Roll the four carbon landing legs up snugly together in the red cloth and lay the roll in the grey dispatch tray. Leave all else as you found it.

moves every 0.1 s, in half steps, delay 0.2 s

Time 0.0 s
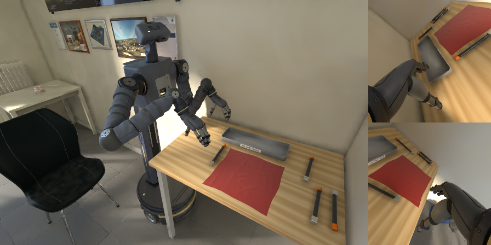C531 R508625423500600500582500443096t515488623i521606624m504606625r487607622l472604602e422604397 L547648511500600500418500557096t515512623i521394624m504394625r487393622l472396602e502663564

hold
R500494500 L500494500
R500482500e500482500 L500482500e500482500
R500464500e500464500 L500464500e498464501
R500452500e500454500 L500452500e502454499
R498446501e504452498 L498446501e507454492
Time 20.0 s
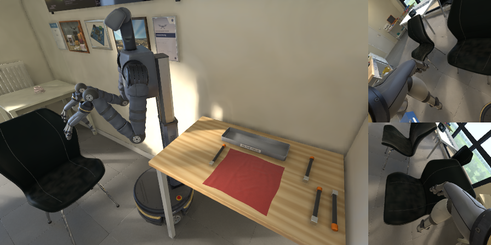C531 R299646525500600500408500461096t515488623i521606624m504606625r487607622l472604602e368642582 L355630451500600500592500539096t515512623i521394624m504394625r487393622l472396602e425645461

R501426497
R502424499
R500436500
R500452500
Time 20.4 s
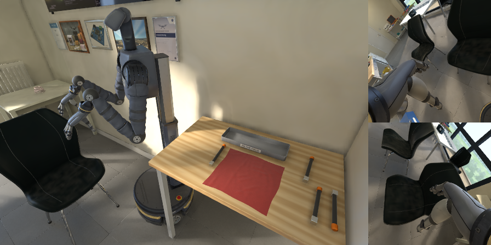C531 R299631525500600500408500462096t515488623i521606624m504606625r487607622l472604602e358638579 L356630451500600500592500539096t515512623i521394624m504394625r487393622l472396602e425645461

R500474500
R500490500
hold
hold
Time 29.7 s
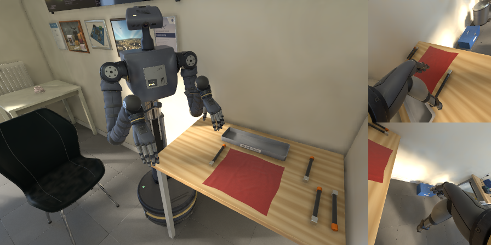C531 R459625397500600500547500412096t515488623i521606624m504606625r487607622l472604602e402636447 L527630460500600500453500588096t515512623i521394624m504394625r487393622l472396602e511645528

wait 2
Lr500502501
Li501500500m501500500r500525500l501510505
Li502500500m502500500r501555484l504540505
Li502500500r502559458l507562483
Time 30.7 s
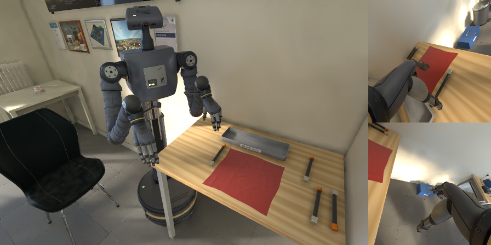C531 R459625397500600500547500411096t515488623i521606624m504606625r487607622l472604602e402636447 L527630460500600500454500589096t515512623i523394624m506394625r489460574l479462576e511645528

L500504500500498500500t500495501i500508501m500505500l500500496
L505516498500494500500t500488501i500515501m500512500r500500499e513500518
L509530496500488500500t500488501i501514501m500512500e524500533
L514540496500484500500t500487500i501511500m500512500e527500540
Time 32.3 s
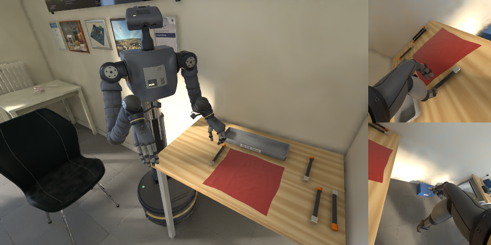C531 R458625397500600500547500411096t515488623i521606624m504606625r487607622l472604602e402636447 L536658456500600500423500563028t515475624i523432625m506432625r490460566l479461559e516645544

L509534496500486500500i500498500
L505520498
hold
hold
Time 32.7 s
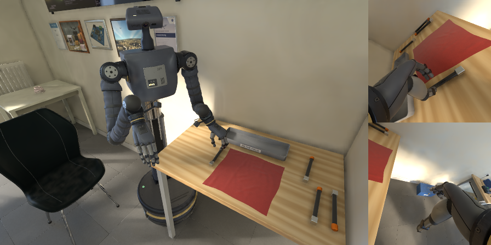C531 R459625397500600500547500411096t515488623i521606624m504606625r487607622l472604602e402636447 L538666455500600500416500554029t515475624i523431625m506431625r490460566l479461560e515645544

hold
hold
L500514500500498500500
L500530500500496500500
L500540500
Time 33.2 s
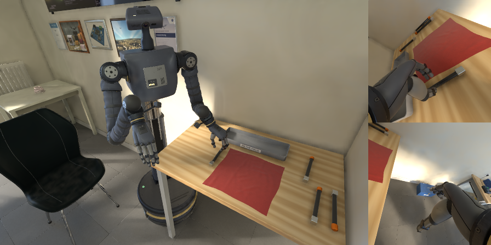C531 R459625397500600500547500411096t515488623i521606624m504606625r487607622l472604602e402636447 L539667455500600500416500554030t515475624i524431625m506430625r490460567l479461560e515645545

L500540500
L500532500
L500524500
L500520500
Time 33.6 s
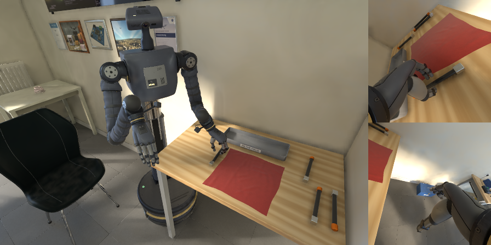C531 R459625397500600500547500411096t515488623i521606624m504606625r487607622l472604602e402636447 L539675454500600500415500553030t515475624i524431625m506430625r490460567l479461560e513645547

L500516500
hold
hold
hold
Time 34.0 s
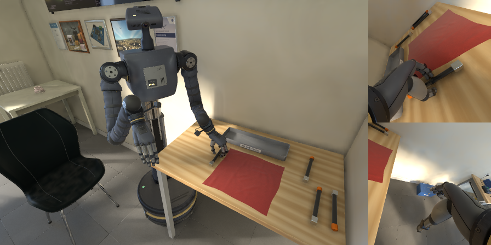C531 R458625397500600500547500411096t515488623i521606624m504606625r487607622l472604602e402636447 L539678454500600500415500553030t515476624i523431625m506430625r490460567l479461560e513645547

L500502500
L501498502t500497500i500503500m500504500
Lt500496500i500504500
Li500504500m500504500
Lt500497500i500504500m500504500
Lt500497500i500504500m500504500
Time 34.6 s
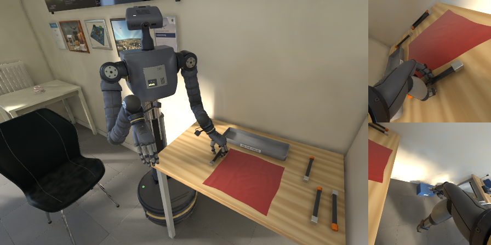C531 R459625397500600500547500411096t515488623i521606624m504606625r487607622l472604602e402636447 L539678455500600500415500553024t515473624i524434625m506434625r490460567l479461560e513645547

Li500504500m500504500
Lt500497500i500504500m500504500
Lt500497500i500505500m500504500
Lt500497500i500505500m500505500
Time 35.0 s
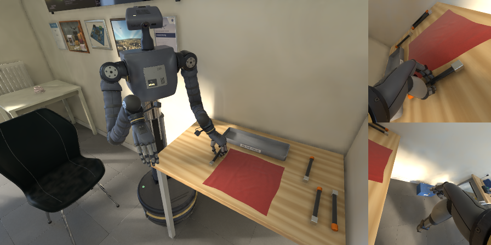C531 R459625397500600500547500411096t515488623i521606624m504606625r487607622l472604602e402636447 L539678455500600500415500553016t515470624i524439625m506438625r490460567l479461560e513645547

Lt500496499i500501499m500501499r500500499l500500499
Lt501488496i499504498m499504498r500500497l500500497
Lt502480493i498507497m499507496l501500497
Lt502481493i498509497m499508496r500500497
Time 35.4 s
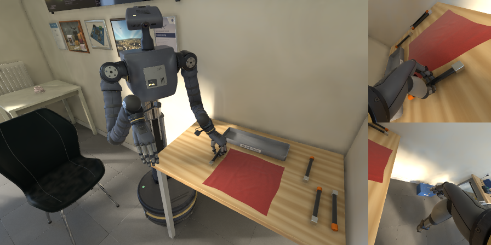C531 R458625397500600500547500411096t515488623i521606624m504606625r487607622l472604602e402636447 L539678455500600500415500553013t515469624i524441625m507441625r490460566l478461559e513645547

L500498500t502481493i498511496m500510495r500500497l501499497
L499492498t502482494m500510496r500500497
L502472495r500500497l500500498
L509454487500502500500m499509496r500500497l500500498
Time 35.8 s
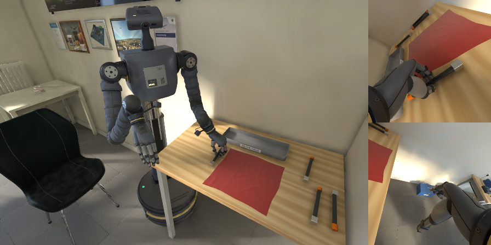C531 R459625397500600500547500411096t515488623i521606624m504606625r487607622l472604602e402636447 L539678455500600500415500553010t515466623i523441625m506441625r490460562l479460556e513645547

L531448457e533496446
L552456426500504500500r500499497l500499498e551488418
L568474403500506500500e561478407
L574492396500506500500e564468409
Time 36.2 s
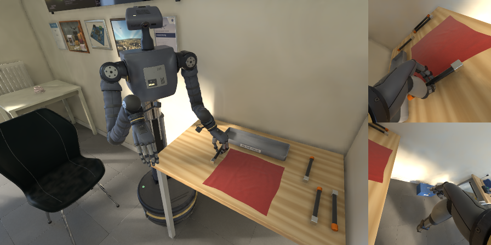C531 R458625398500600500547500411096t515488623i521606624m504606625r487607622l472604602e402636447 L543669448500600500416500554010t515467624i523441625m506441625r490460559l479460553e519644536

L571506400500504500500t501481493r500499499l500499499e551466413
L563516408498504501500e534468421
L546518431498504501500
L530516454r499499499
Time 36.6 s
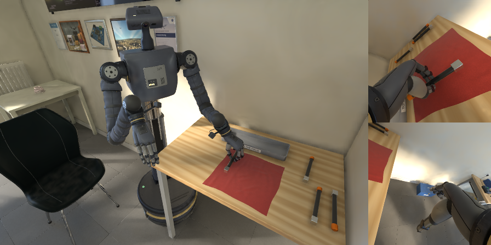C531 R459625397500600500546500411096t515488623i521606624m504606625r487607622l472604602e402636447 L559668427500600501418499557010t515467624i523441625m506441625r490459557l478459552e530637517

L514510478499502498500
hold
hold
hold
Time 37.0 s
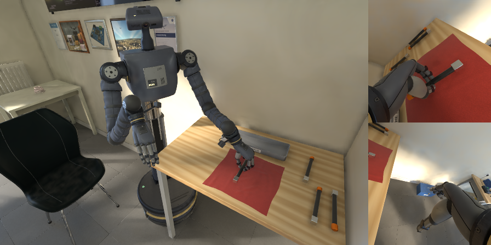C531 R459625397500600500547500411096t515488623i521606624m504606625r487607622l472604602e402636447 L564671418500600501419499559010t515467624i523441625m506441625r490458556l478458551e531635512

L500514500
L500530500
L497532499e501502506
L498524501e507498506
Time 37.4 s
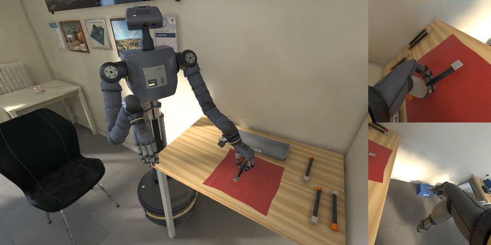C531 R459625397500600500547500411096t515488623i521606624m504606625r487607622l472604602e402636447 L564673418500600501419500559010t515467624i523441625m506441625r490458556l478458551e531635512

L501514502e506498504
L501510502t501486495i499508497m500507497r500499500
L500504500t500495499i500503499m500502499
Lt500501500i500499500m500499500r500501500
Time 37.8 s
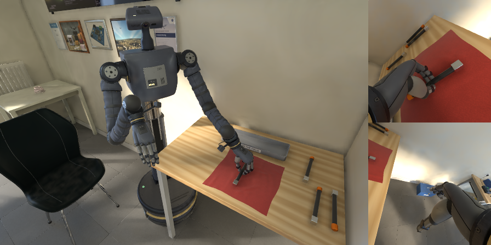C531 R459625397500600500547500411096t515488623i521606624m504606625r487607622l472604602e402636447 L564678418500600501419500559010t515467624i523441625m506441625r490458556l478458551e532635513

Lt500502500i500498500m500498500r500501500
Lt500502500i500497500m500497500
hold
hold
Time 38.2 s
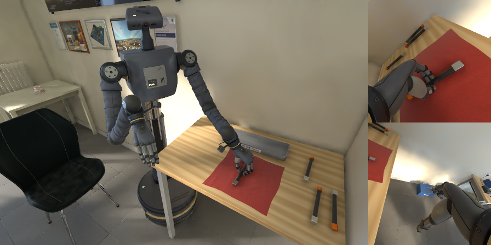C531 R459625397500600500547500411096t515488623i521606624m504606625r487607622l472604602e402636447 L564678418500600501419500559015t515469624i523439625m506439625r490458556l478458551e532635513

Li500498500m500498500r500501502l500501503
Lt500501500i500498500r500501506
Ll501503504
L500496500m500499500l501502503
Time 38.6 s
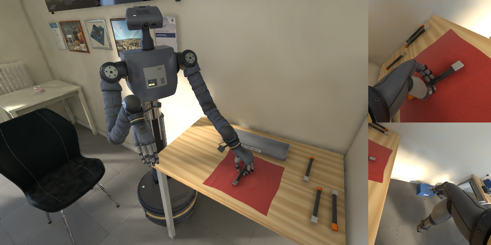C531 R459625397500600500547500411096t515488623i521606624m504606625r487607622l472604602e402636447 L564678418500600500419500559018t515470624i523437625m506437625r490459558l478459553e532635513

L500482500r500500502l501501503
L501460502t500505500i500495500m500495500r500500502
L502432510500506500500r500500502l500500502
L504410518500512500500r500500502l500500502
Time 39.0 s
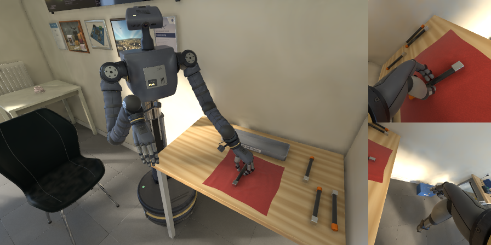C531 R459625397500600500547500411096t515488623i521606624m504606625r487607622l472604602e402636447 L564675418500600500419500559020t515471624i524436625m506435625r490460563l479461557e532635513

L506400524500514500500r500500502
L507402525500514500500
L505424522500512500500
L502450514501510502500
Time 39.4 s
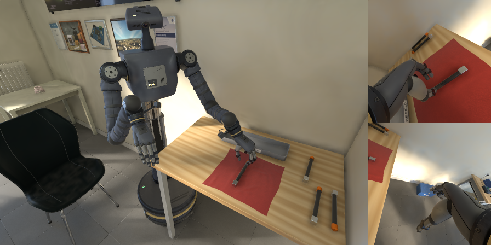C531 R459625397500600500547500411096t515488623i521606624m504606625r487607622l472604602e402636447 L565656422500600500424500565029t514475624i524431625m506431625r490460565l478461559e538632515

L501474506
hold
hold
hold
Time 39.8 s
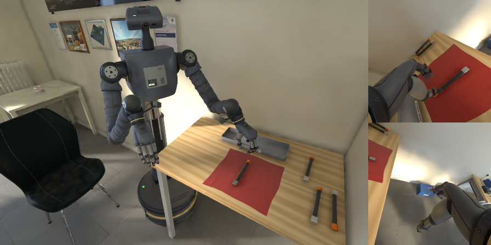C531 R459625397500600500547500411096t515488623i521606624m504606625r487607622l472604602e402636447 L566646425500600500428500569029t514475624i524431625m506431625r490459566l478461559e541631515

B500500498
B500500490
B500500478
R497500499 L497500499 B500500465
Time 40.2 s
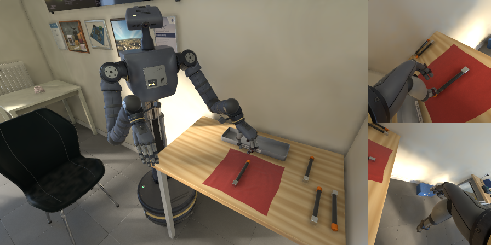C531 R457625397500600500546500411096t515488623i521606624m504606625r487607622l472604602e402636447 L565647424499600500428500570029t514475624i524431625m506431625r490459566l478461559e540631514

B500500455
R496500500 L497500497 B500500446
B500500438
R498500501 L497498499 B500500431
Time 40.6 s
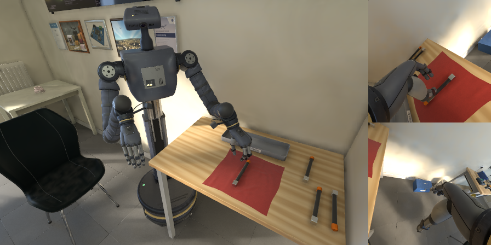C531 R440625396500600500534500406096t515488623i521606624m504606625r487607622l472604602e391636453 L550647409499600500438500578029t514475624i524431625m506431625r490459566l478461559e538631502

B500500426
B500500423
R498500501 B500500421
R498500501 B500500421
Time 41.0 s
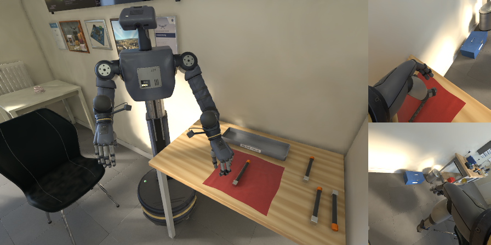C531 R411625400500600500513500401096t515488623i521606624m504606625r487607622l472604602e376636466 L521647388500600500456500590029t514475624i524431625m506431625r490459566l478461559e529631481

B500500423
B500500427
B500500432
B500500439
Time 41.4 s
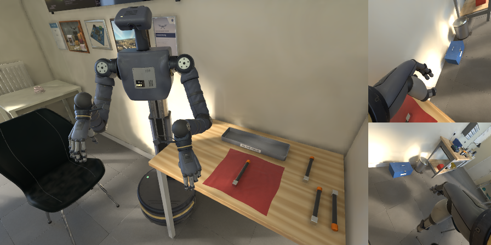C531 R382625410500600500490500401096t515488623i521606624m504606625r487607622l472604602e363636483 L486646373500600500478500598029t514475624i524431625m506431625r490459566l478461559e516631462

B500500448
L503500501 B500500458
R504498498 B500500469
L504500500 B500500480
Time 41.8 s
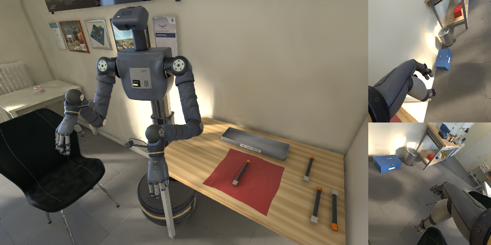C531 R363625421501600500474500403096t515488623i521606624m504606625r487607622l472604602e356636496 L461646368500600500494500600029t514475624i524431625m506431625r490459566l478461559e504631451

B500500491
R504500498 L504500500
hold
hold
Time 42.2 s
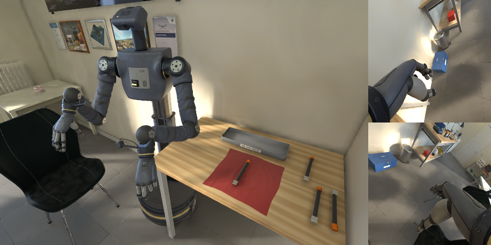C531 R360625424500600500470500405096t515488623i521606624m504606625r487607622l472604602e355636499 L455646367500600500498500600029t514475624i524431625m506431625r490459566l478461559e501631449

hold
hold
hold
L503500497499502498500
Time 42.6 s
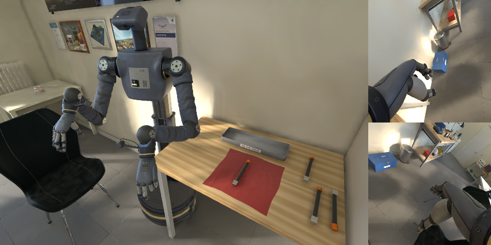C531 R360625424500600500470500405096t515488623i521606624m504606625r487607622l472604602e356636499 L455646368500600500498500600029t514475624i524431625m506431625r490459566l478461559e501631449

L506500493499504498500e512492492
L512498488498506496500e522486486
L519498483499508494500e529480482
L525498478499510492500e537474479
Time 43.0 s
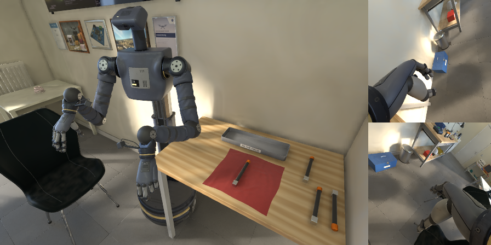C531 R360625424500600500470500405096t515488623i521606624m504606625r487607622l472604602e356636499 L457646366502600500501500600029t514475624i524431625m506431625r490459566l478461559e504630448

L533500472498510490500e546466475
L547500468499510487500e554458473
L561500466501510487500e561450475
L577498465502508486500e566444477
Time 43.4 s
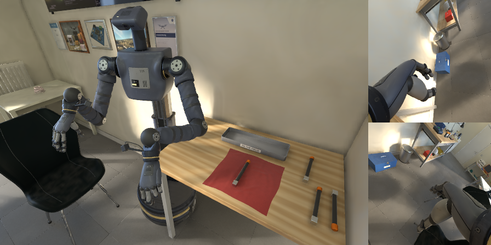C531 R360625424500600500470500405096t515488623i521606624m504606625r487607622l472604602e356636499 L464646360510600499508501600029t515475624i524431625m506431625r490459566l478461559e513622443

L595496463502506486500e572436480
L613492464502502486500e577428487
L634488466503498488500e581422494
L652482473506492489500e581418505
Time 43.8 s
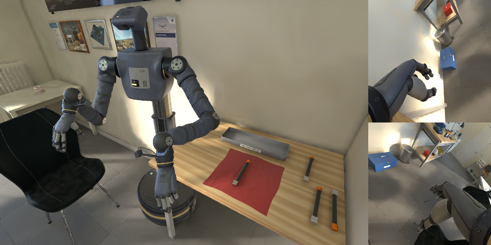C531 R360625424500600500470500405096t515488623i521606624m504606625r487607622l472604602e356636499 L485646352521598500512498599029t515475624i524431625m506431625r490459566l478461559e529609438

L671474480505488491500e581414514
L687468490504482494500e580412527
L701460503502476495500e577412540
L711450519499472498500e572412548
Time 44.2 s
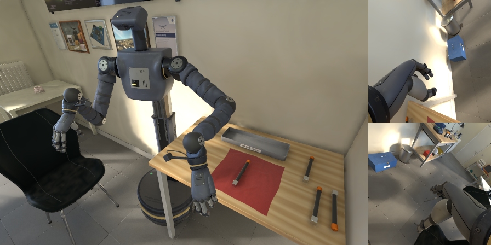C531 R360625424500600500470500405096t515488623i521606624m504606625r487607622l472604602e356636499 L521641348527596506503493600029t515475624i524431625m506431625r490459566l478461559e546591441

L716444536496468502500e568418563
L718442555495466504500e561426571
L713440573492464506500e555434578
L704440587487462506500
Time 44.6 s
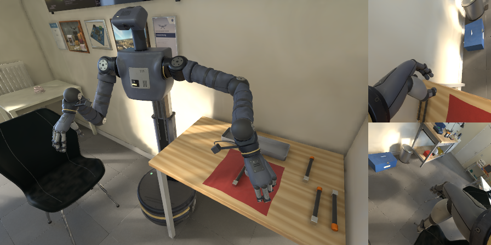C531 R360625424500600500470500405096t515488623i521606624m504606625r487607622l472604602e356636499 L567630356524596510480495598029t515475624i524431625m506431625r490459566l478461559e561573454

L693442601485460507500
L681446613485460507500e533456586
L665452621485462507500e524470586
L644460624483464506500e519478581
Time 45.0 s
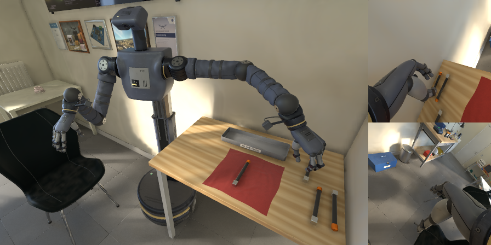C531 R360625424500600500470500405096t515488623i521606624m504606625r487607622l472604602e356636499 L609617377517598506453502588029t515475624i524431625m506431625r490459566l478461559e569561473

L625468621483466506500e512478576
L606476617485470505500e509488568
L587480605486474504500
L570486591490478502500
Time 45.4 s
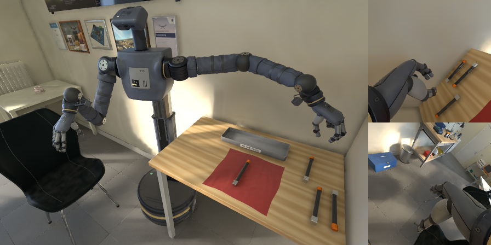C531 R360625424500600500470500405096t515488623i521606624m504606625r487607622l472604602e356636499 L637610403512599497432510573029t515475624i524431625m506431625r490459566l478461559e572557490

L551490574492482501500
L536494554494486501500
L521496532496492500500
hold
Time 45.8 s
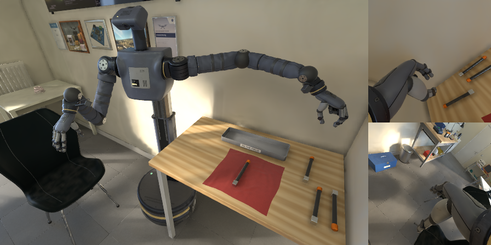C531 R360625424500600500470500405096t515488623i521606624m504606625r487607622l472604602e356636499 L649608420511599492422513562029t515475624i524431625m506431625r490459566l478461559e572557499

hold
L499500498
hold
hold
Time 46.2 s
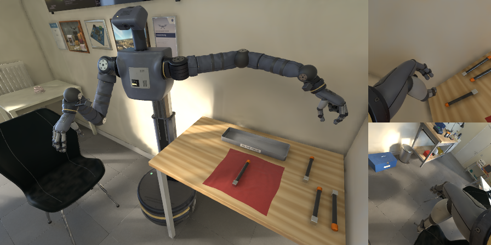C531 R360625424500600500470500405096t515488623i521606624m504606625r487607622l472604602e356636499 L650608421511599491422514561029t515475624i524431625m506431625r490459566l478461559e572557500

R500504500 L498502501
R500512500e499514498 L498510501e500510500
R500522500e499524498 L500522500e500522500
R500530500e501534497 L500532500e500534500
R500538500e500538500 L500538500e500538500
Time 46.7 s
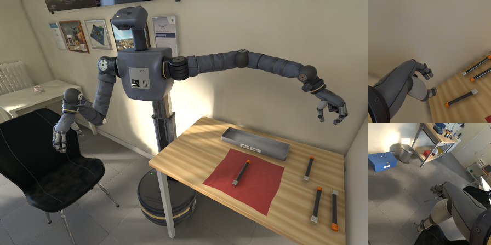C531 R360627424500600500470500405096t515488623i521606624m504606625r487607622l472604602e356638499 L650610422511599491422514561029t515475624i524431625m506431625r490459566l478461559e572559500

R500548500e500544504 L500546500e500544500
R498552501e501546508 L500552500e499544498
R498548501e502544504 L500546500e499542498
R500544500e501544502 L500544500e500542500
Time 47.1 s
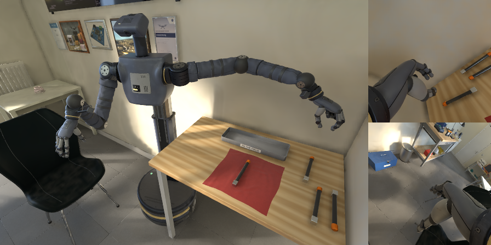C531 R360636424500600500470500405096t515488623i521606624m504606625r487607622l472604602e356648500 L650619421511599491422514561029t515475624i524431625m506431625r490459566l478461559e572568499

R500542500e500542500 L498542501e500544500
R500542500e500542500 L498542501e500544500
R500538500e499540498 L500538500e500542500
R500536500e499540498 L500536500e500540500
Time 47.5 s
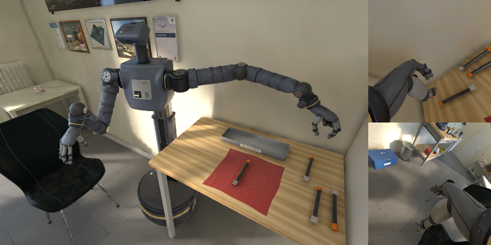C531 R360646424500600500470500405096t515488623i521606624m504606625r487607622l472604602e356657500 L650629421511599491422514561029t515475624i524431625m506431625r490459566l478461559e572577500

R500540500e500540500 L500540500e500540500
R500540500e500540500 L500540500e500540500
R500538500e499540498 L500538500e500538500
R500540500e500540500 L498540501e500540500
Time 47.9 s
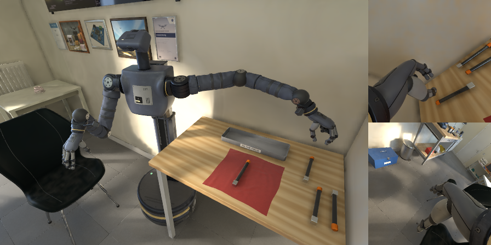C531 R360654424500600500470500405096t515488623i521606624m504606625r487607622l472604602e356666500 L650637421511599491422514561029t515475624i524431625m506431625r490459566l478461559e572586499

R500540500e500540500 L498538501e500540500
R498540501e500540500 L500538500e500540500
R498540501e500540500 L500540500e499540498
R500540500e500542500 L500542500e500540500
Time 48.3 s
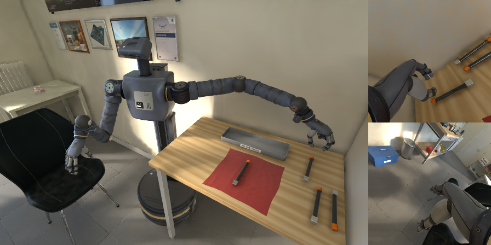C531 R360663424500600500470500405096t515488623i521606624m504606625r487607622l472604602e356674500 L650646421511599491422514561029t515475624i524431625m506431625r490459566l478461559e572594499

R500542500e500542500 L500542500e500542500
R500542500e500542500 L500540500e500542500
R500540500e499542498 L500538500e500542500
R500542500e500542500 L498542501e500542500
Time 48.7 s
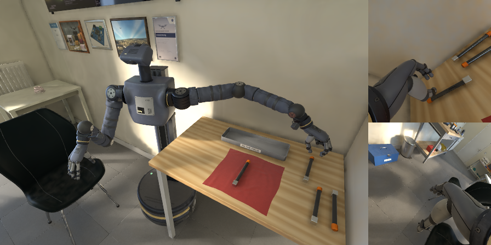C531 R360672424500600500470500405096t515488623i521606624m504606625r487607622l472604602e356683500 L650655421511599491422514561029t515475624i524431625m506431625r490459566l478461559e572603499

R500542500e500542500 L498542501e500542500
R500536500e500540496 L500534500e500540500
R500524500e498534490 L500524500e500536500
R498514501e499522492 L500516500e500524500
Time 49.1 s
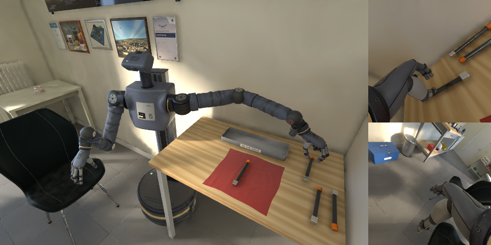C531 R360681424500600500470500405096t515488623i521606624m504606625r487607622l472604602e356692500 L650664421511599491422514561029t515475624i524431625m506431625r490459566l478461559e572612499

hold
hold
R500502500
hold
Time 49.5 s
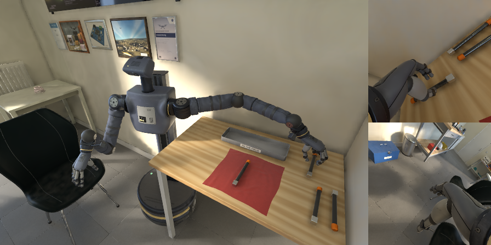C531 R360683424500600500470500405096t515488623i521606624m504606625r487607622l472604602e356695498 L650666421511599491422514561029t515475624i524431625m506431625r490459566l478461559e572615499

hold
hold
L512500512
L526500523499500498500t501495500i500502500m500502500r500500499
